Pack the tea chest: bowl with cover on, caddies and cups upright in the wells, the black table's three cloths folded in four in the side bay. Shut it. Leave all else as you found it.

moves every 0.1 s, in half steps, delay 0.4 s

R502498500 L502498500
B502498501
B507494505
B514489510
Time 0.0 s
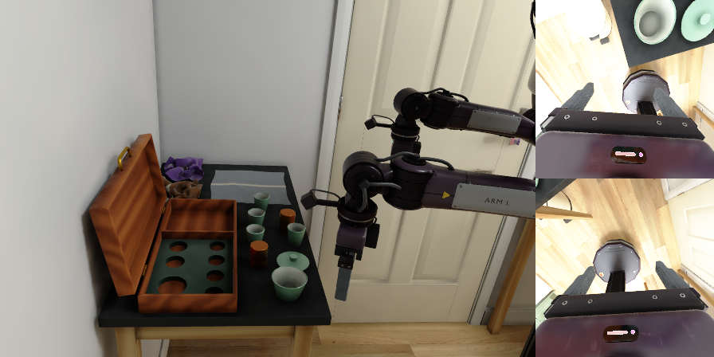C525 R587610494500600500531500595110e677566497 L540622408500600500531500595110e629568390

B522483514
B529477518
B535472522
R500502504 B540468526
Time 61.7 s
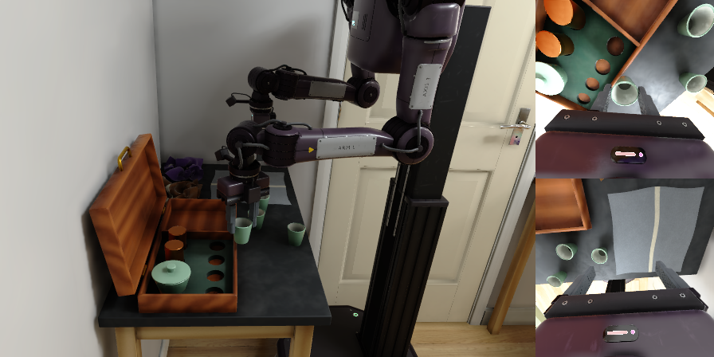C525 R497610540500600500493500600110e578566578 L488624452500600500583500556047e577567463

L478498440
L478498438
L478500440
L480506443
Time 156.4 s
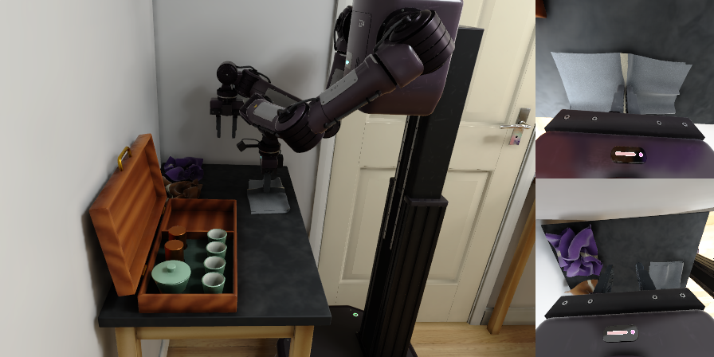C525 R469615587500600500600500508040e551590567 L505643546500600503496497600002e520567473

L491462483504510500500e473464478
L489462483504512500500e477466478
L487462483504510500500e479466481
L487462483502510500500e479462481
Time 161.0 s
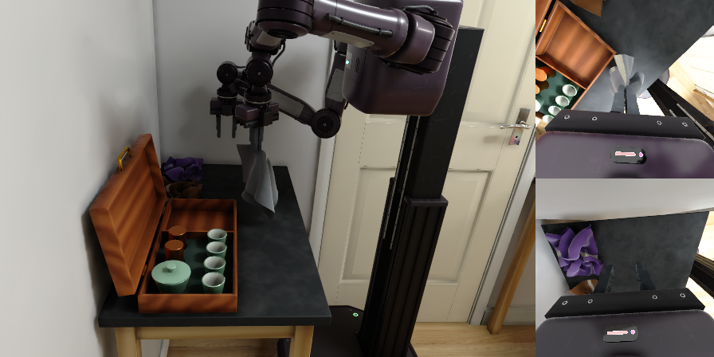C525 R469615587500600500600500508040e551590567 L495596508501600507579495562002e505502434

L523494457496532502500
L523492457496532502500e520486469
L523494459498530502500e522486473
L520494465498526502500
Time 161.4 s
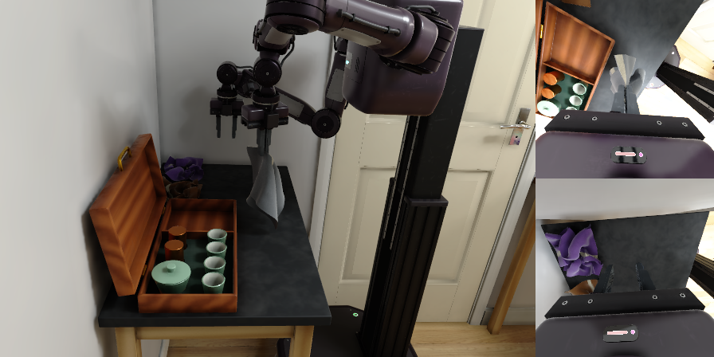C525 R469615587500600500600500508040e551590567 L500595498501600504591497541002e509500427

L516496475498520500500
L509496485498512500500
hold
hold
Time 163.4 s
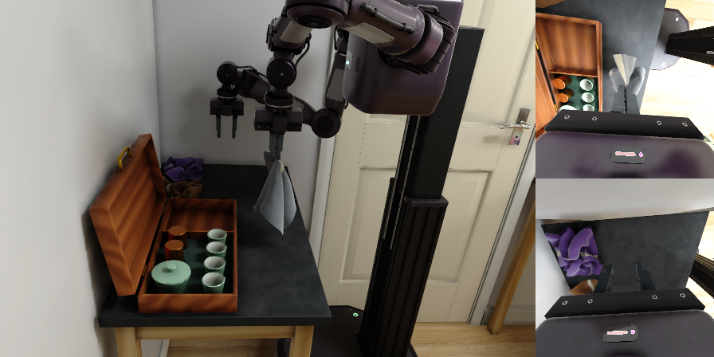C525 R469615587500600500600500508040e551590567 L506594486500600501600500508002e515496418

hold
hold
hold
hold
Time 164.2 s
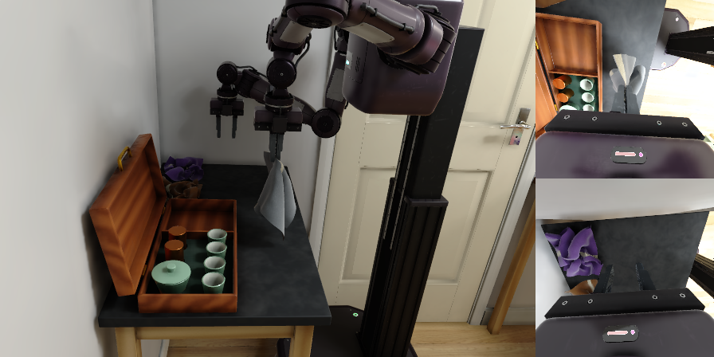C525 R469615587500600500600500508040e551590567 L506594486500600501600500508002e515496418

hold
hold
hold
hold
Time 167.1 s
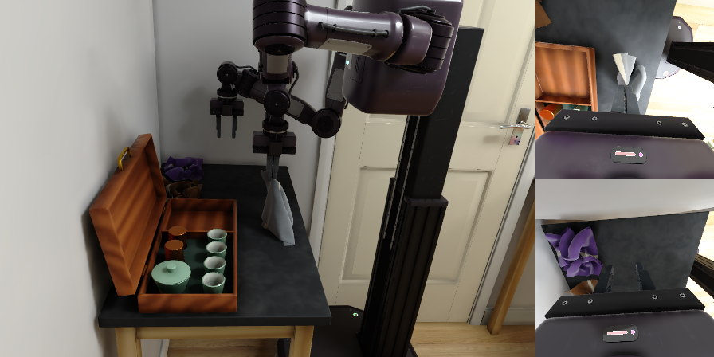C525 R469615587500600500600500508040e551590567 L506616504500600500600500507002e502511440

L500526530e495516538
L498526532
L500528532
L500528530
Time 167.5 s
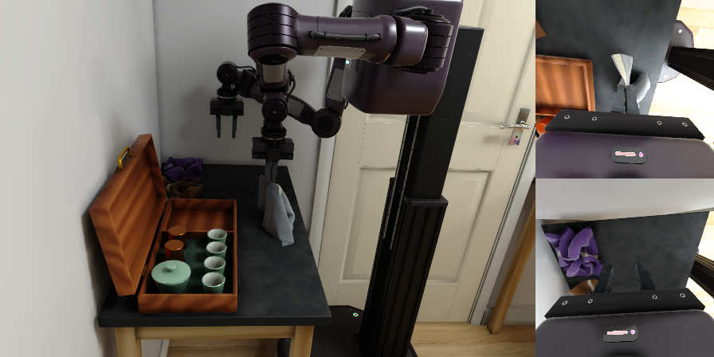C525 R469615587500600500600500508040e551590567 L505622511500600500600500507002e500516448

L500526532
L500526532
L500526532
L500526534
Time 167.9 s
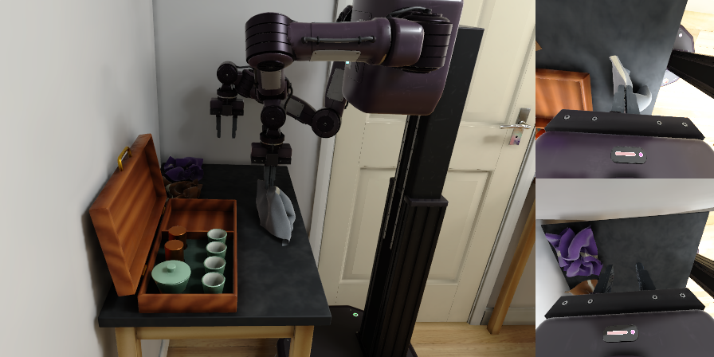C525 R469615587500600500600500508040e551590567 L505629519500600500600500507002e499521456

L500524534
L500522534
L500522534
L500522536e512536529
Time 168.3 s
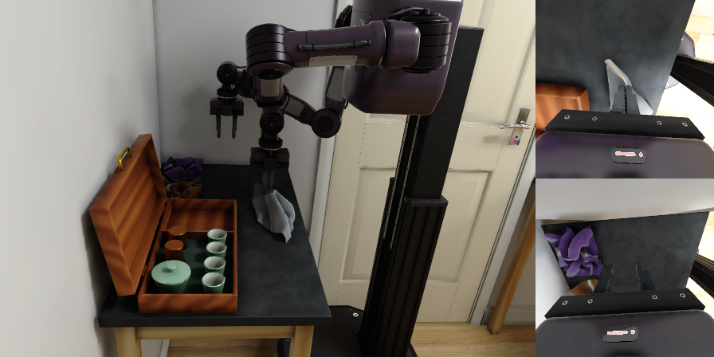C525 R469615587500600500600500508040e551590567 L504635526500600500600500507002e500526464

L500520536e514546525
L500518532e516546525
L500516528e517538521
L501512520e513528517
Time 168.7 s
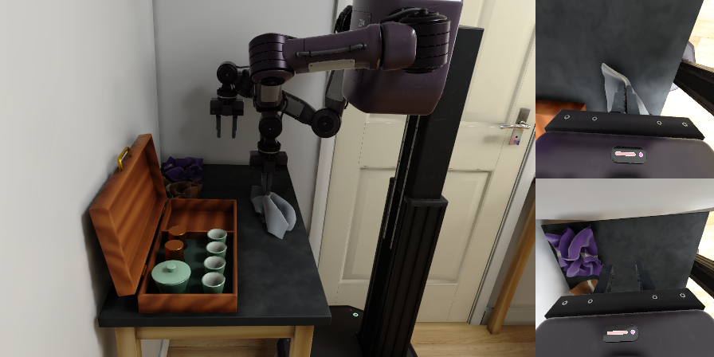C525 R469615587500600500600500508040e551590567 L504641534500600500600500507002e501531472

L501506512e509522513
L502502504
hold
hold
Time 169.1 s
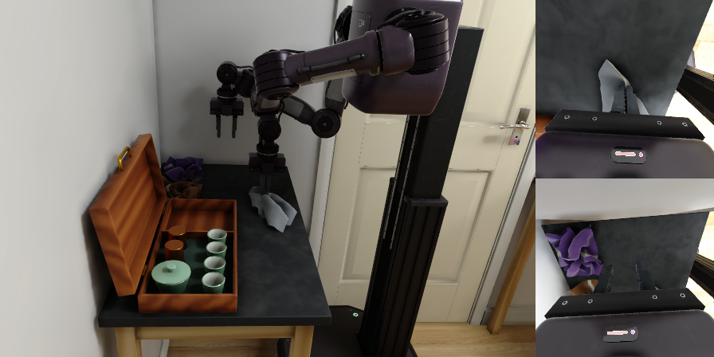C525 R469615587500600500600500508040e551590567 L503645541500600500600500507002e505540477

hold
hold
hold
L500498496
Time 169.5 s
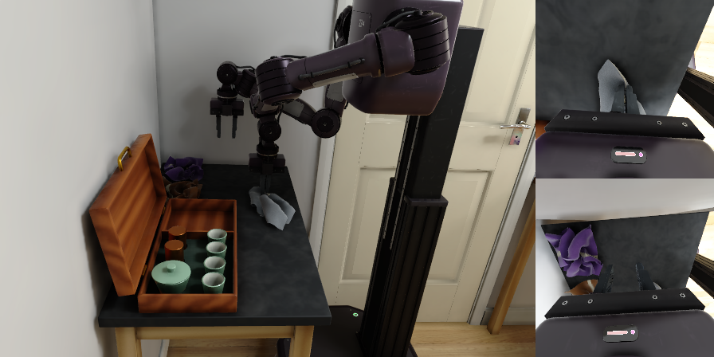C525 R469615587500600500600500508040e551590567 L503646543500600500600500507002e506543478

hold
hold
hold
L502500498498500500528
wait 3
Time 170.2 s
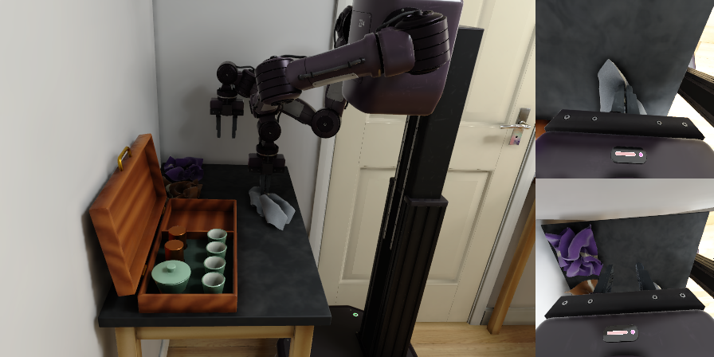C525 R469615587500600500600500508040e551590567 L503646543500600500600500507002e506543477

hold
hold
hold
hold
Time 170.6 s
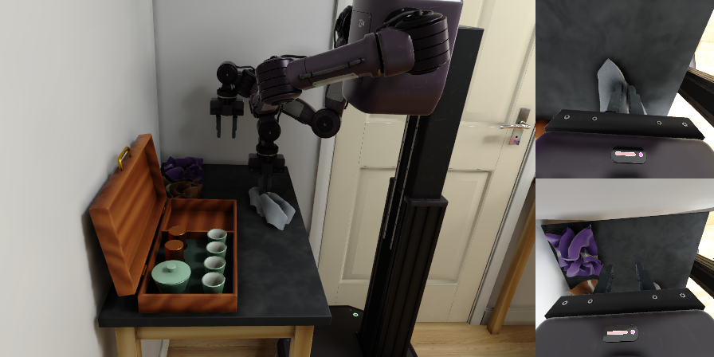C525 R469615587500600500600500508040e551590567 L503646543500600499600500507019e506543478

L502490500
L502478498502500500508
L502464496
L503452492500500500512
L501444484
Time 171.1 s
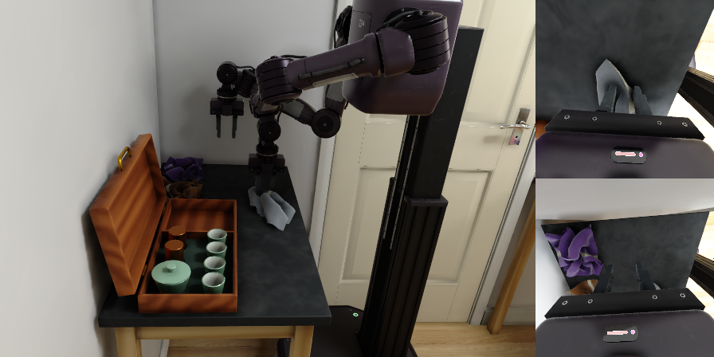C525 R469615587500600500600500508040e551590567 L503646543500600499600500507030e506543478

L502442474500500500509
L502442466
L501444460500500500503e484454463
L501448456e484434467
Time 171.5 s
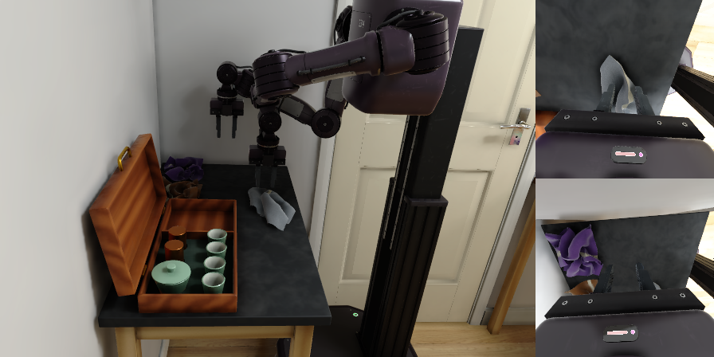C525 R469615587500600500600500508040e551590567 L503637542500600500600500507042e504540475

L503448458e488434467
L503452462e494446472
Re496498504 L502458466500500500503e498450474
L504470474e497466480
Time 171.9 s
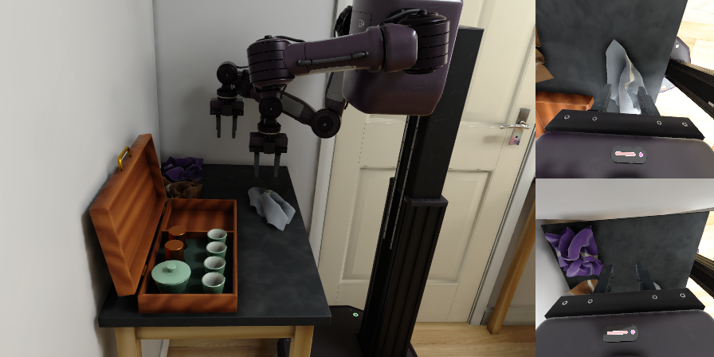C525 R469615587500600500600500508040e551590567 L503626536500600500600500507047e501532467

L503480482e499482484
L501488492e501494492
L502496496
hold
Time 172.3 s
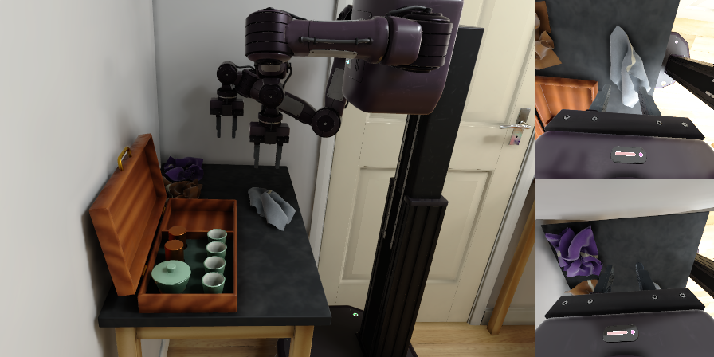C525 R469615587500600500600500508040e552590567 L503615527499600500600501507050e499518460

hold
L499500492502498502500
L495500486504496504500
L490500475507490509500
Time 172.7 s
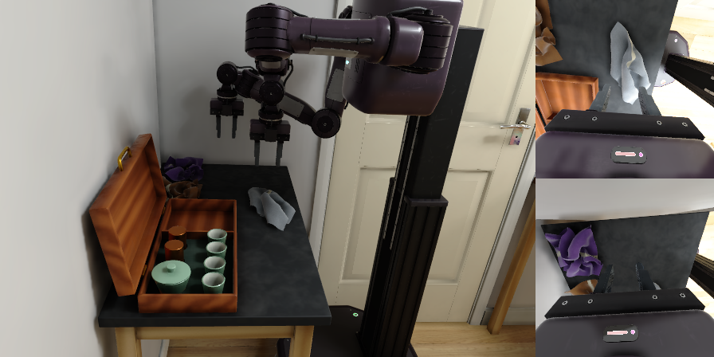C525 R469615587500600500600500508040e551590567 L503614526499600500600500507050e499516458

L484500467513486513500
L480500463517484515500
L479500458517482517500
L479500456517480519500
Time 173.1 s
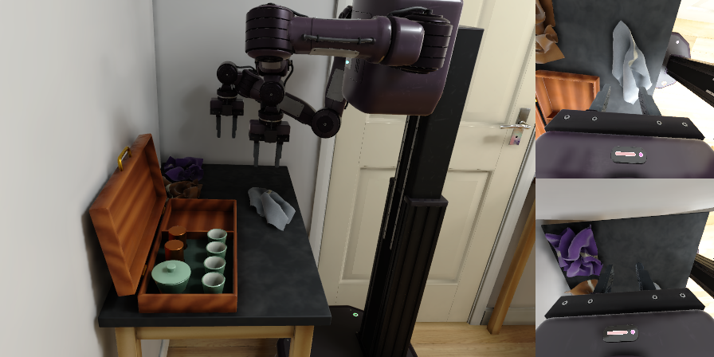C525 R469615587500600500600500508040e551590567 L502614524497600502600503509050e499516456

L479498456517480517500
L479498456517480517500e529502426
L479498456517480517500e533504426
L477498456517482517500e539506424
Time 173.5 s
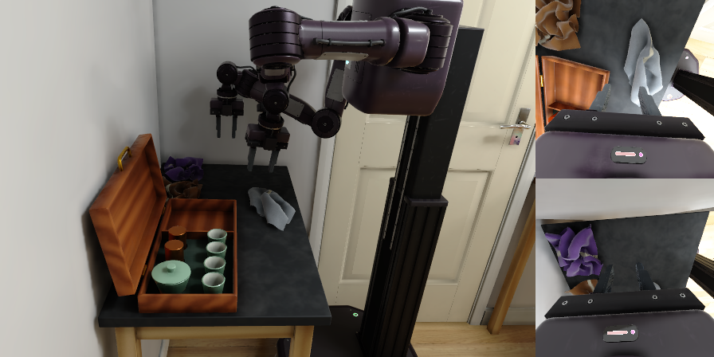C525 R469615587500600500600500508040e551590567 L498614517486598512597511521050e501517441

L477498456517482517500
L479498456517480517500
L479498456519480519500
L477496454519482519500
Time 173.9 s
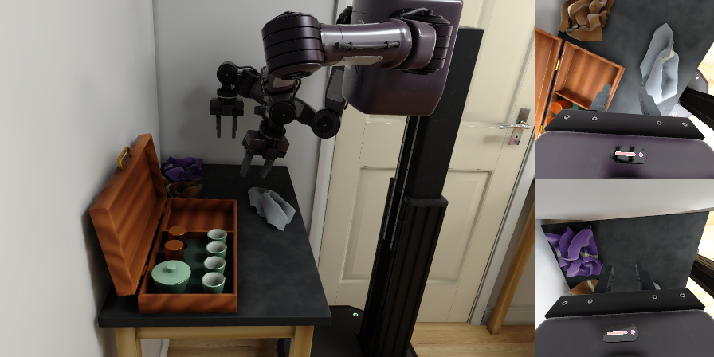C525 R469615587500600500600500508040e551591567 L492614506469593521589521540050e508518425

L479496454517482517500
L479496456517480517500
L479498458517480517500e569530455
L479496458517482517500e571534461
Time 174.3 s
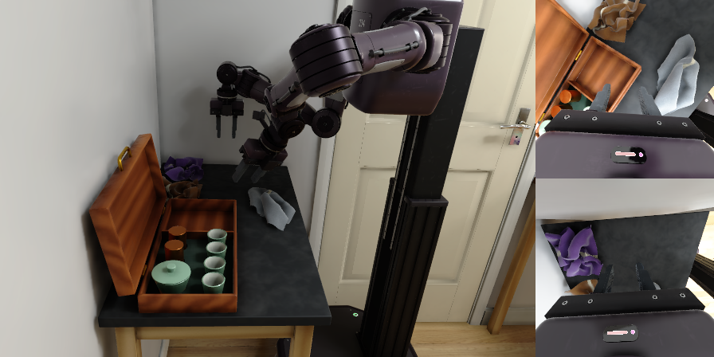C525 R469615587500600500600500508040e551590567 L487613496453584528579526555050e520521409

L480496463515484515500e556524472
L486496473509488513500e531514486
L491498483505494508500
L496498494504498504500
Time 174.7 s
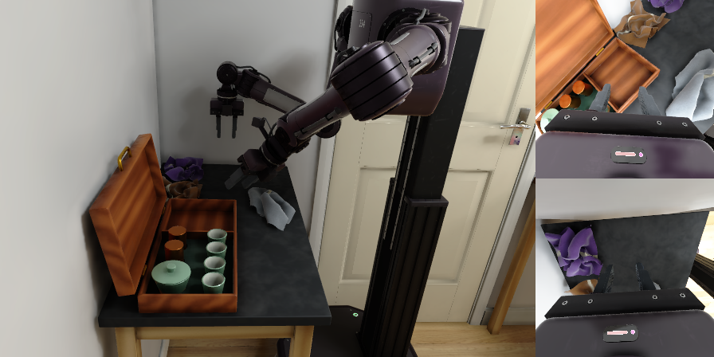C525 R469615587500600500600500508040e551590567 L482613486439574529567527570050e535525397

hold
hold
hold
hold
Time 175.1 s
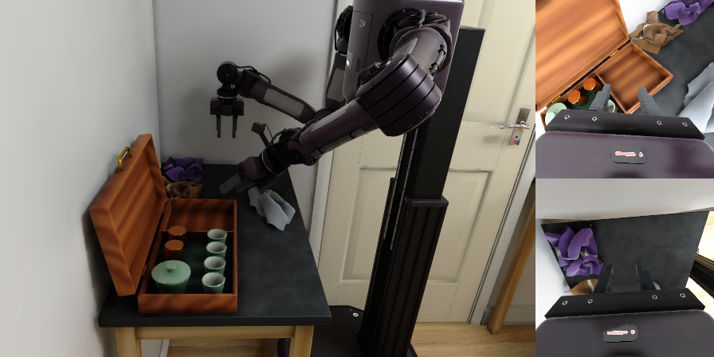C525 R469615587500600500600500508040e551590567 L479613481432567529559527576050e543529393

L504498504
hold
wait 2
Le504508500
L504498502e518522497
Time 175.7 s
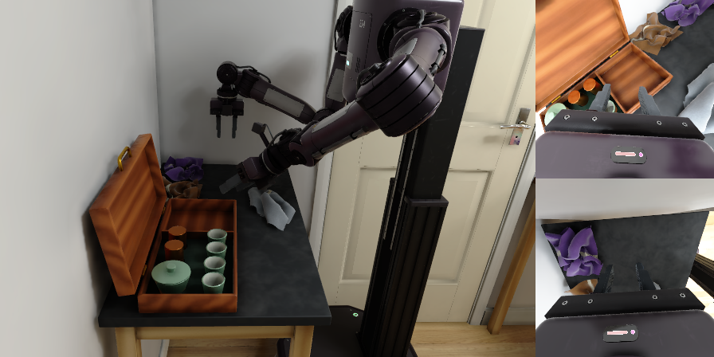C525 R469615587500600500600500508040e551590567 L479612481432567530559527576050e544529393

L504500502e526530496
Le528534498
Le526528498
L502498500e526528500
Le526528500
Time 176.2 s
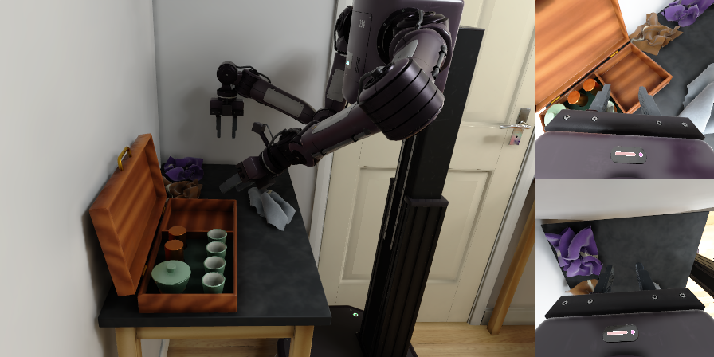C525 R469615587500600500600500508040e551590567 L479612481432567530559527576050e546531392

Le526528502
Le524526504
Le524526504
Le526528506
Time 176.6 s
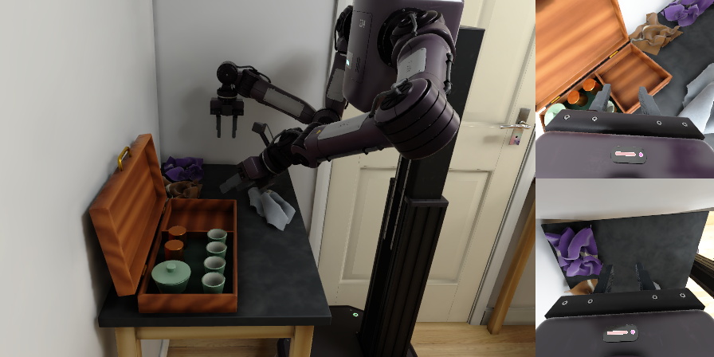C525 R469615587500600500600500508040e551590567 L479612481432567529559527576050e552537392

Le526528506
Le526530508
Le527530510
Le529530512
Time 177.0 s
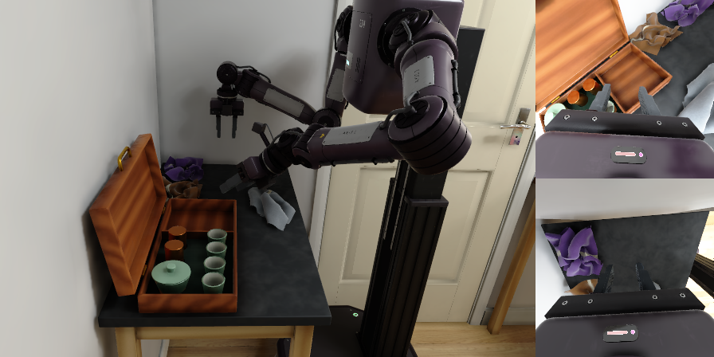C525 R469615587500600500600500508040e551590567 L479613481432567530559527576050e558543392

Le529532514
Le531536516
Le533536518
Le537540523
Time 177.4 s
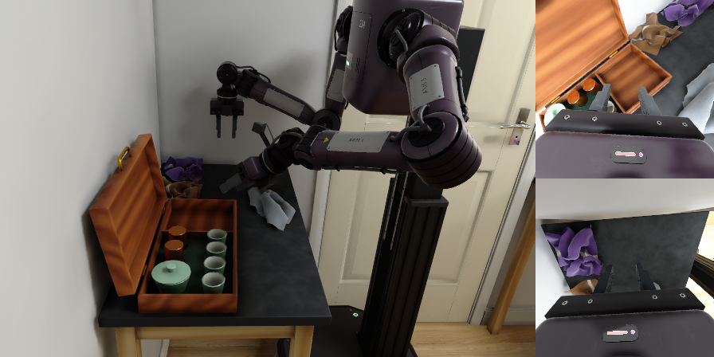C525 R469615587500600500600500508040e551590567 L479613481432567530559527576050e564549393

Le540542529
Le542544535
Le543546539
Le545548547
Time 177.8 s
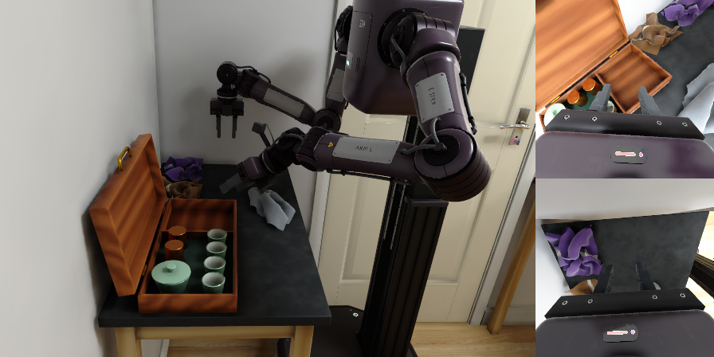C525 R469615587500600500600500508040e551590567 L479613481432567530559527576050e572556396

Le545548553
Le544546561
Le545546569
Le543544577
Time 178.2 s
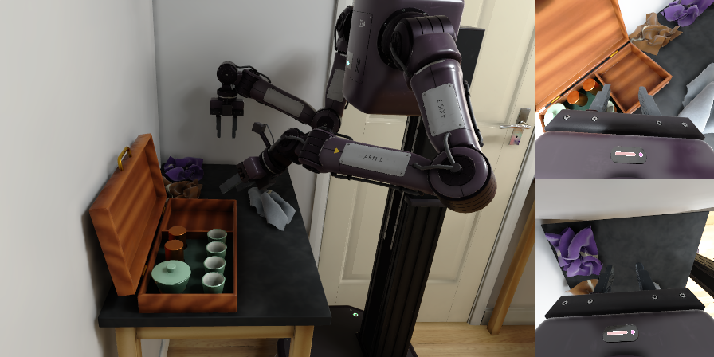C525 R469615587500600500600500508040e551590567 L479613481432567530559527576050e581565403

Le539540581
Le526528562
hold
hold
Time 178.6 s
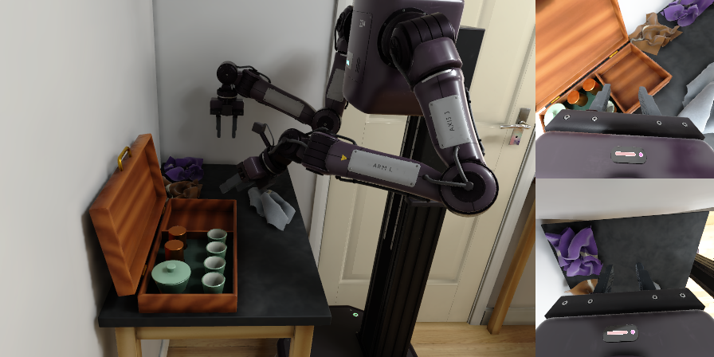C525 R469615587500600500600500508040e551590567 L479612481432567530559527576050e592575416

hold
L504500494500496498500
L509500489500492494497
L513504481503488488500
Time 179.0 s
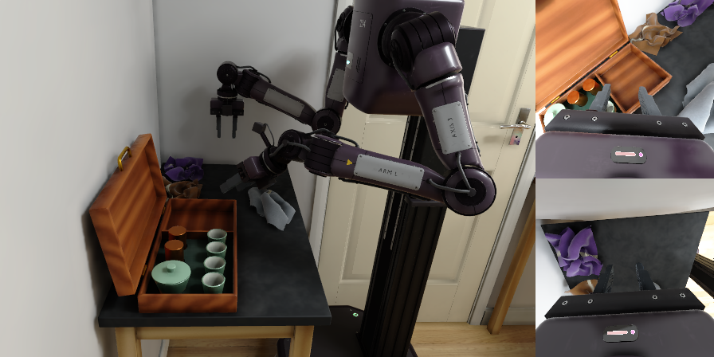C525 R469615587500600500600500508040e551590567 L479612482432567530559527576050e598581428

L518506473503484482500
L520508467503480478500
L523508463504478474494
L523508463504478474500
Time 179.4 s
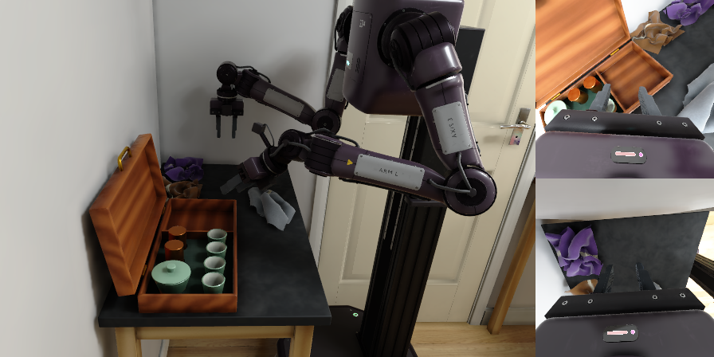C525 R469615587500600500600500508040e551590567 L480613480432568528557526578050e598581428

L523508463504478474500
L525510464504478474500
L522508465504478476495e440522526
L516504475503484482500e436490434
